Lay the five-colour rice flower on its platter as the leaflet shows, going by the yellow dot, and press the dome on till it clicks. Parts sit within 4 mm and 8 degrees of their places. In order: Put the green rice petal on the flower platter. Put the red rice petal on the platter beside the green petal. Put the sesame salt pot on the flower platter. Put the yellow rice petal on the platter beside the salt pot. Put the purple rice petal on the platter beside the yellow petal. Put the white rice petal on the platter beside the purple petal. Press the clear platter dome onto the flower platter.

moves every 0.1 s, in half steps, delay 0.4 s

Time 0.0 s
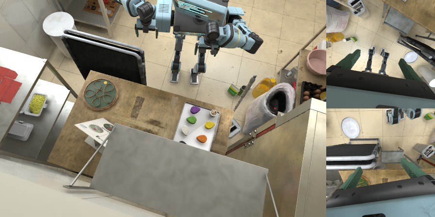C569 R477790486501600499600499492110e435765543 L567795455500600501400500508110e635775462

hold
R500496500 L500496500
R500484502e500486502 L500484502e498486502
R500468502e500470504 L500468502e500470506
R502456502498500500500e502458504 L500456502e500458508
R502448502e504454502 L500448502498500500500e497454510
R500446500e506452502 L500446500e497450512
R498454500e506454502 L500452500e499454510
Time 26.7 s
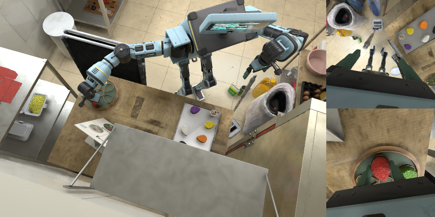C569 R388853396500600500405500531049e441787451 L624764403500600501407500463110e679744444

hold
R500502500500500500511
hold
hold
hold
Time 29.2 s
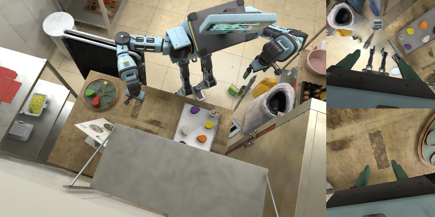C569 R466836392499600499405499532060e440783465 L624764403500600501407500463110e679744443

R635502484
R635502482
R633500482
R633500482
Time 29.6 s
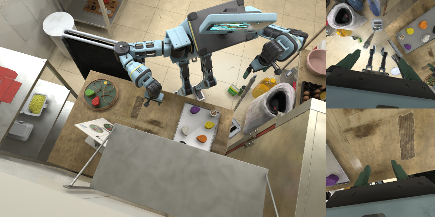C569 R495836389499600500405500532060e442783444 L624764403500600501407500463110e679744444

R633500482
R635502482500502498500e599504376
R633502482e611498388
R631500482e616500403
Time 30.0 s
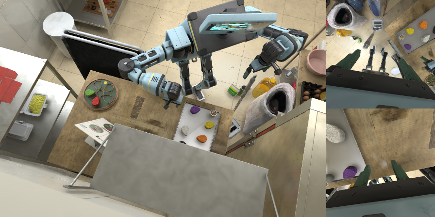C569 R524836386499600500405499533060e453785415 L624764403500600501407500463110e679744444

R633500484498500500500e621504415
R633502482e626504429
R629506481e625504445
R613518484e608508462
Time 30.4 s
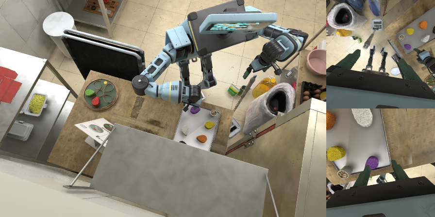C569 R553836382500600500406500534060e476786391 L624764403500600501407500463110e679744443

R591526489
R557530491
R526528496
R508518496
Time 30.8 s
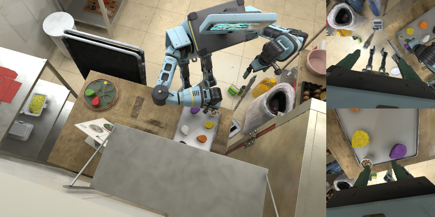C569 R580838379499600500406499534060e503787379 L624764403500600501407500463110e679744444

hold
hold
hold
R496514496
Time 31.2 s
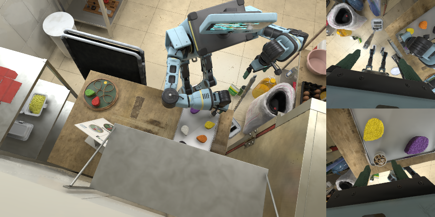C569 R588843378499600500406500534060e511790378 L624764403500600501407500463110e679744444

R496530492500502500500
R496538494
R498538498
R500532498
R500524500
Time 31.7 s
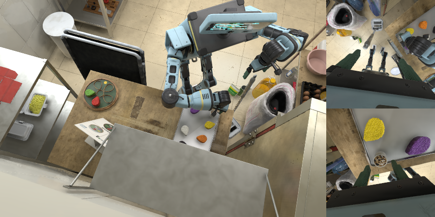C569 R588845378500600500406500534060e511791378 L624764403500600501407500463110e679744444

R500514500
hold
R500500500
hold
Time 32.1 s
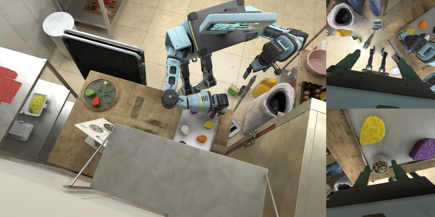C569 R588852377500600500406500535060e511795378 L624764403500600501407500463110e679744444

R500500500500500498478
hold
R500500500500500500500
hold
R500496500
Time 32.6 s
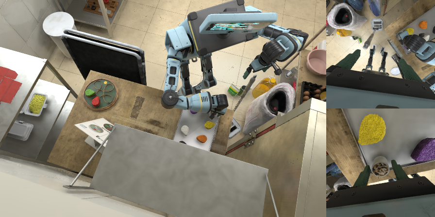C569 R588854377500600500406500535060e511795378 L624764403500600501407500463110e679744444

R500482500
R496462500
R480434501500502500500
R456416503500506500500e456454505
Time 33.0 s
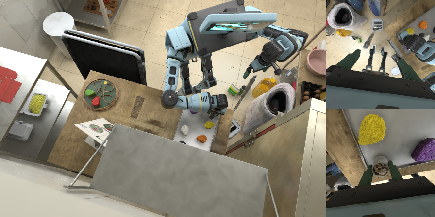C569 R588854377500600500406500535043e511795378 L624764403500600501407500463110e679744444

R419430507500508500500e423460518
R387458512502510500500e390478536
R371482513502512500500e379490551
R369494512502512502500e378496563
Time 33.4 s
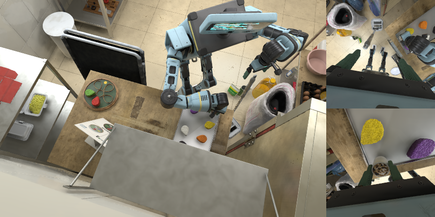C569 R585843377500600500407501536043e506789378 L624764403500600501407500463110e679744444

R369500514502514502500e383498575
R369500514500514500500e385496591
R367500514500516500500
R367500514500516502500
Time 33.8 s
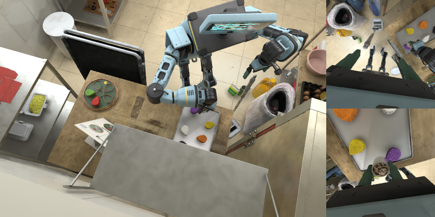C569 R561835379501600500410501543043e481786388 L623764403500600501407500463110e679745443

R369500516502516502500
R371500519502518502500
R373500521500518500500
R371500521500518500500
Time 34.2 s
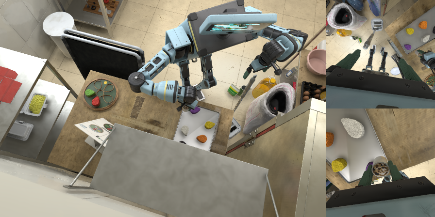C569 R533835381501600499415501553043e457785410 L624764403500600501407500463110e679745443

R370498523500520502500
R370498527500520502500e481496615
R372500529500518502500e490502608
R372500531500518502500e496504600
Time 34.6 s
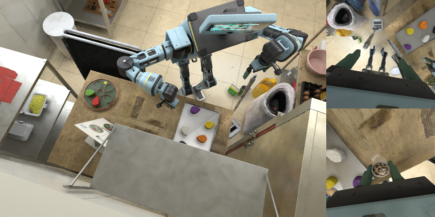C569 R505836385501600500422501563043e443784437 L624764403500600501407500463110e679745443

R374500533500518502500
R374500533502518500500
R374500535502518502500e508498563
R374498539500518502500e511502557
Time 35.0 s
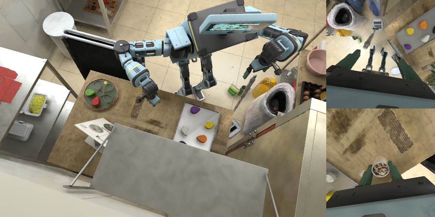C569 R477836390500600500432500573043e440783461 L624764403500600501407500463110e679744444

R375498541500516502500e509502545
R375498541500514502500e506500530
R375500541500514502500e505496520
R375502541500514502500e502496506
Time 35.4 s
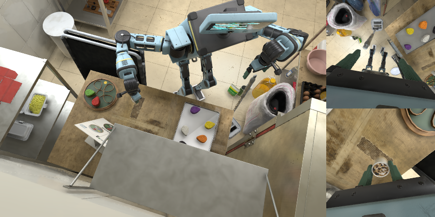C569 R450836397500600500443500582043e442783475 L624764402500600501407500463110e679745443

R375502541500512502500e498502496
R378506539500510502500e497504488
R394516534502508502500e493504476
R416526527502506502500e494508474
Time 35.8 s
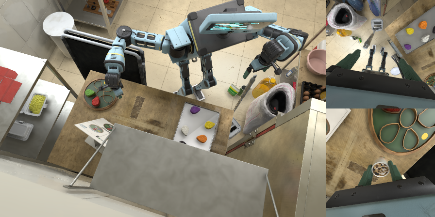C569 R423836406500600500452500588043e443783480 L624764403500600501407500463110e679745443

R449528515500504502500
R476526505
R492514498
hold
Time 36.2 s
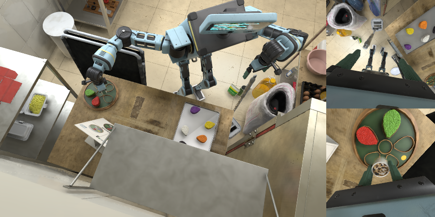C569 R398838414500600500458500591043e442784477 L624764403500600501407500463110e679744444

R502500498
hold
R500502500
R500518498
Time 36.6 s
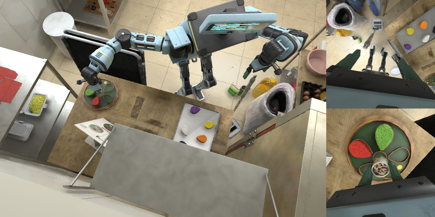C569 R393843415500600500460500591043e442785475 L624764403500600501407500463110e679744444

R500534494
R500534494
R500528498
R502522500
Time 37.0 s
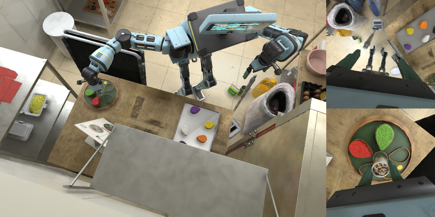C569 R393843415500600500460500591043e442785475 L624764403500600501407500463110e679744443

R502516500
R500512500
R500510498
hold
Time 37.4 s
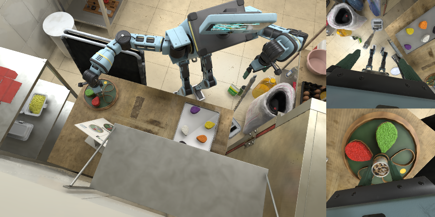C569 R393850414500600500460500592043e441787474 L624764403500600501407500463110e679744443

hold
hold
R500504500500500500521
hold
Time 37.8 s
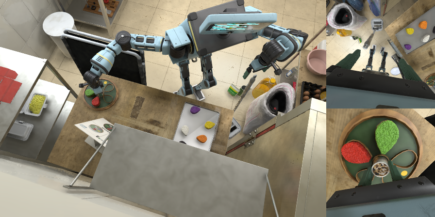C569 R393852414500600500460500592043e441787474 L624764403500600501407500463110e679744443

hold
hold
R500490500e502504504
R500474500e500496502
R512452495e502486508
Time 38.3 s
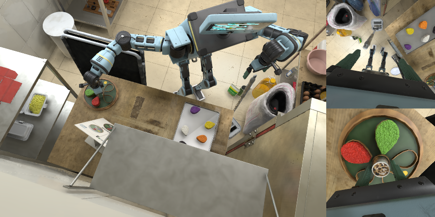C569 R393853414500600500460500592064e441788474 L624764403500600501407500463110e679744444

R535430488500502500500e503478516
R565432478e505478522
R598456468500502500500e505484522
R616480461500504498500e505492518
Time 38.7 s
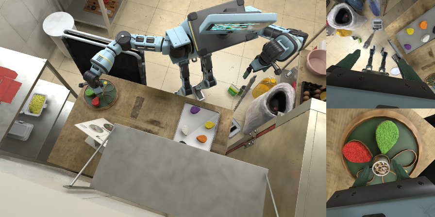C569 R393849414500600500460500592064e442787475 L624764403500600501407500463110e679745443

R625492459500504498500e502498506
R625500459500504498500e500502500
R625502459498506498500e497498486
R625502459e494500474
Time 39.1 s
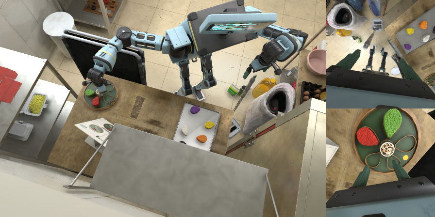C569 R410837409499600500461500592064e443783480 L624764403500600501407500463110e679744444

R625502459500504498500e492500465
R625502459500506498500e491502449
R625502459500506498500e492502435
R625500457500506498500e490502427
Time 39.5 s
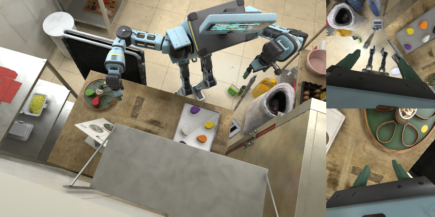C569 R436837401499600500465500594064e442783477 L624764403500600501407500463110e679744444

R624502461500506498500e495504416
R625500459498506500500e499504406
R623502459500506500500
R623500459500506498500
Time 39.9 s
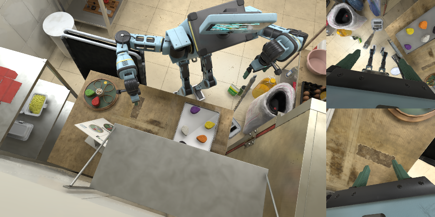C569 R463837393499600500468500595064e440783464 L624764403500600501407500463110e679744443

R622500461500506498500
R620500461500506498500
R622500461500506498500
R620502461500506500500
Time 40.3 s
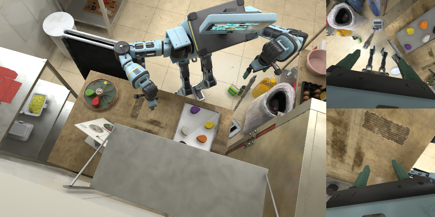C569 R489837385499600500472500596064e442784442 L624764403500600501407500463110e679744443

R623500459498504500500
R623500459498504498500e584502391
R622500461500506498500e590498401
R620500461e599500410
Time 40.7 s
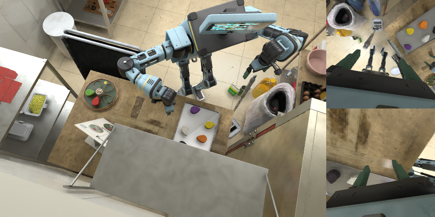C569 R516837377500600501477499597064e453785415 L624764403500600501407500463110e679744443

R620502461498504500500e605502420
R621504459498504500500e608502430
R622508461
R610516464498502500500
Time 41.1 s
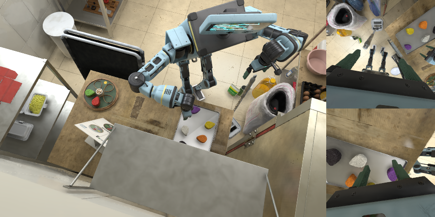C569 R542837369500600501481499598064e473786393 L624764403500600501407500463110e679744443

R588530471498504498500
R559538479
R531536490
R508524494
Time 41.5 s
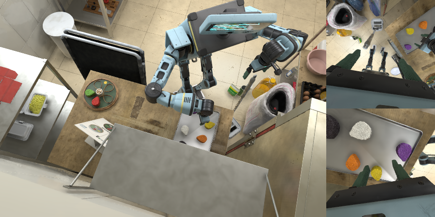C569 R569838361499600501483499598064e497787381 L624764403500600501407500463110e679744443

R500512498
hold
hold
R498508500500488502500
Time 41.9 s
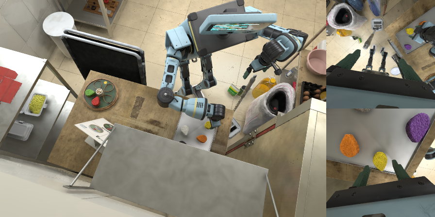C569 R580845357500600500484500599064e505790379 L624764403500600501407500463110e679744443

R496516500500478502500
R496520500500480500500
R496522500500488500500
R498528500500494500500
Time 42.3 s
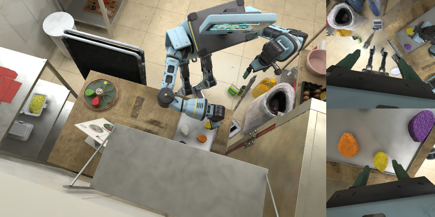C569 R580846357500600500483500599064e505791379 L624764403500600501407500463110e679744443

R500532500
R500530500
R500522500
R500512502
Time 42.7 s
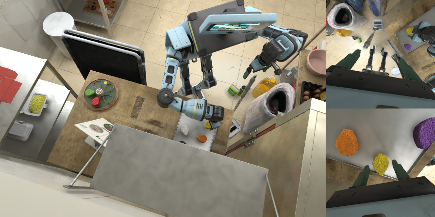C569 R579850357500600500471500596064e505793379 L624764403500600501407500463110e679745443

hold
R500500500
hold
R500500498500500500480
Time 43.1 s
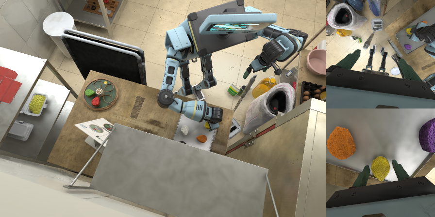C569 R579856357500600500471500596064e505795379 L624764403500600501407500463110e679745443

hold
hold
hold
R500496500
R500482500
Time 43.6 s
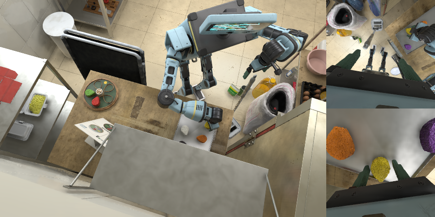C569 R579856357500600500471500596055e505795379 L624764403500600501407500463110e679745443

R496460502500498500500e494478500
R480432507500490500500e478462503
R455416513502482500500e451454511
R419430523502472500500e420468525
